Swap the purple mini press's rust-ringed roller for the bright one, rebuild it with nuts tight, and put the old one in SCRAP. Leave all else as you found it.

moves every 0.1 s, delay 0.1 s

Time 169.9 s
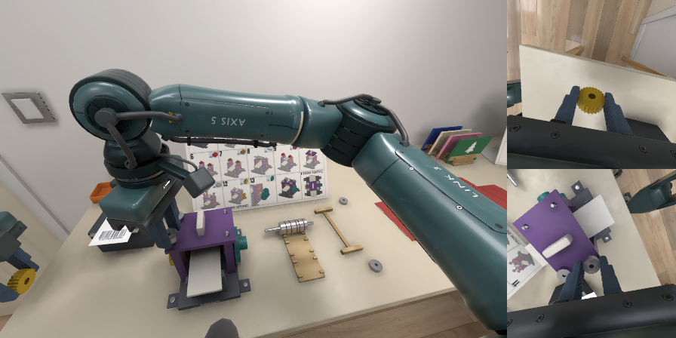C535 R467570298499600500488500401025e539530316 L397593288500600500480500598037e368542218 E492535

R500504501
R500508501500500499500
R501508502
R500505502
R499503500
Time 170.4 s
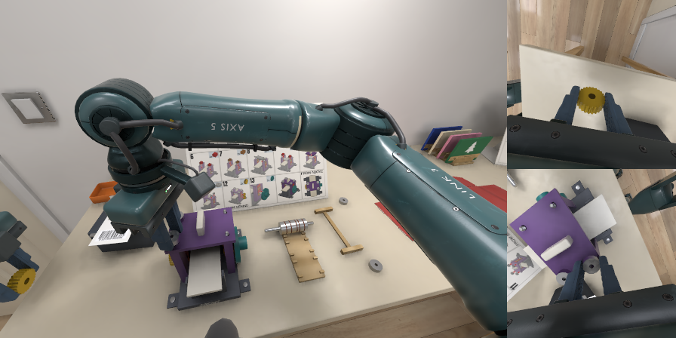C535 R467572299500600500488500401025e539531316 L397593288500600500480500598037e368542218 E492535

R499503499500503500500
R500502499500521500500
R501501500500541500500
R501501500499549500500
R500501501499551500500
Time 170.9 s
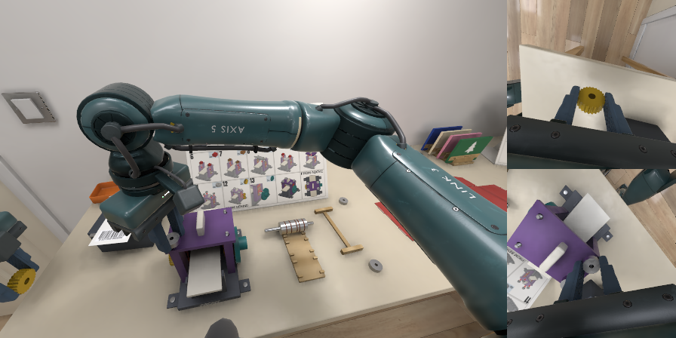C535 R467573298500600500457500410025e539530316 L397593288500600500480500598037e368542218 E492535

R500501501499551500500
R500501501499551500500
R500501500499551500500
R500501500499552500500
R500500500499552500500e503489498
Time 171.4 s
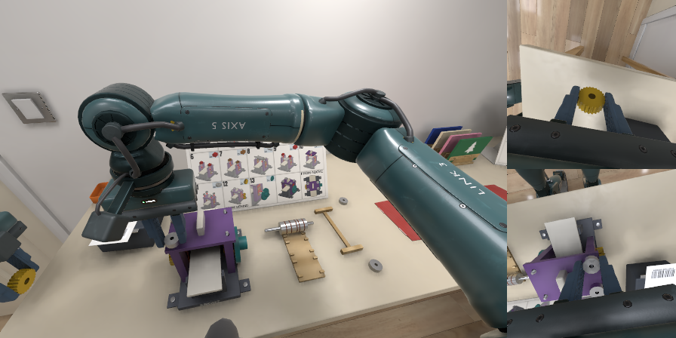C535 R467573298500600500400500494025e540526315 L396593288500600500480500598037e368542218 E492535

R500500501499551500500
R500500501500551500500
R500500501500547500500
R500497501500529500500
R500494501500510500500
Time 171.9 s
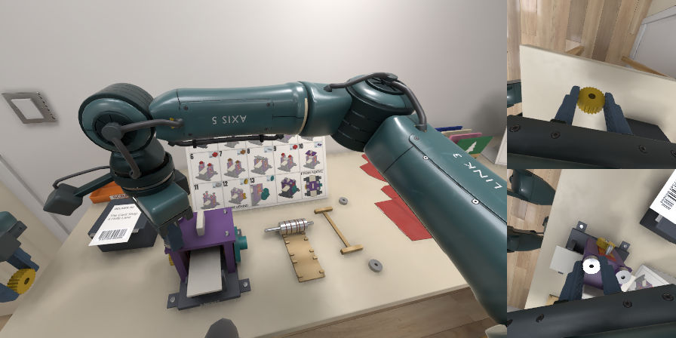C535 R467573298500600500434500575025e541521314 L397593288500600500480500598037e368542218 E492535

R500493501
hold
hold
R495498495500500500512
R491502490
R494503489500499500500
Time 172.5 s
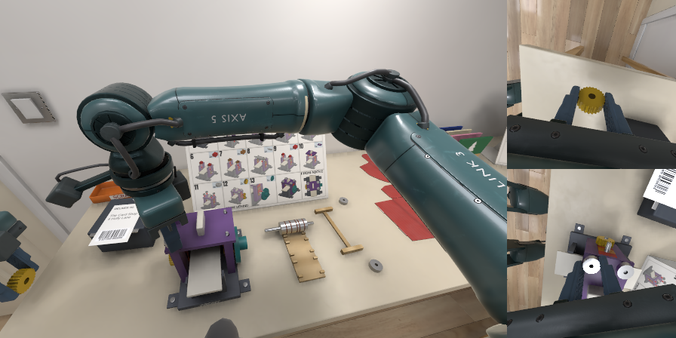C535 R465573297499600500438500578032e538521313 L396593288500600500480500598037e368542218 E492535

R503502494
R510500502
R512500508
R515500509
R516500507
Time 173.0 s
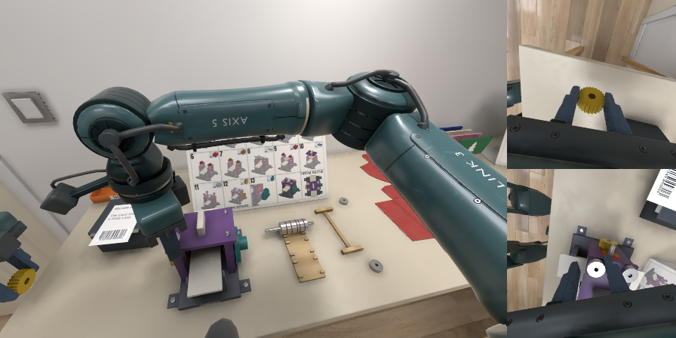C535 R467574297499600500437499578037e541521314 L397593288500600500480500598037e368542218 E492535

R516500500
R516500493
R513500486
R507500483
R499500484
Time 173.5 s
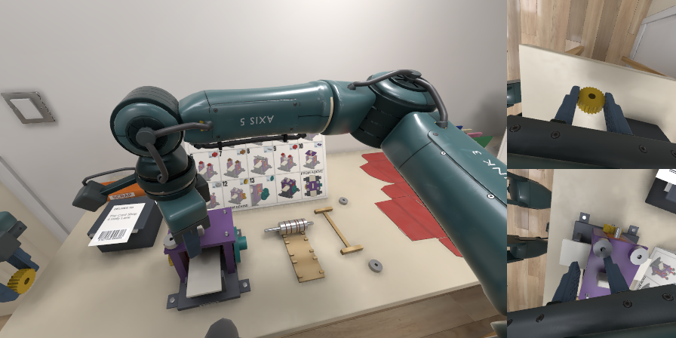C535 R475574296499600501438499578037e548521316 L396593288500600500480500598037e368542218 E492535

R492500485
R486500486
R483500490
R483500496
R483500502
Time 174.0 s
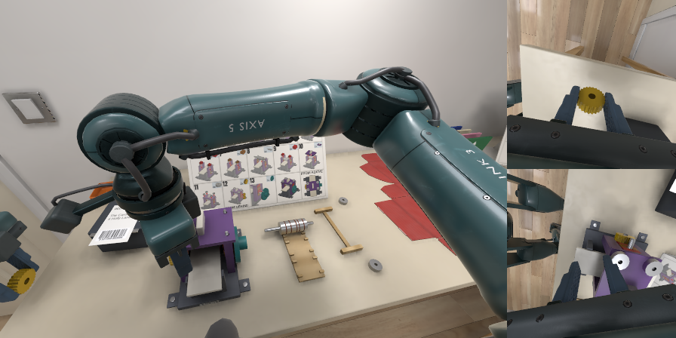C535 R472574290501600500438500578036e543520315 L396593288500600500480500598037e368542218 E492535

R484500510
R488500517
R497500518
R506500518
R513500517
